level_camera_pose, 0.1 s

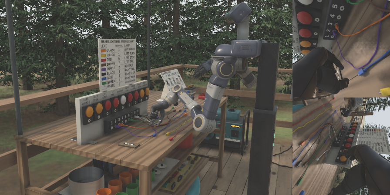R 408 267 2144, -63 71 32, -46 0 -89, 96, tips 15 -12 123, 21 106 124, 4 106 125, -13 107 122, -28 104 102. L 54 477 1582, -18 81 -56, 96 1 -29, 12, tips 15 -28 124, 15 -66 125, 7 -44 74, -10 -40 66, -21 -39 59. Base. Camera 556, 0 20 98, 100 0 0
R602567786437571532454500411096t500500500i500500500m500500500r500500500l500500500 L513619645482581444596501471012t500500500i500500500m500500500r500500500l500500500 B500500500

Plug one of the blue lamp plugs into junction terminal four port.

R602567786437571533454500411096 L514619645483581443596500471012l501500499
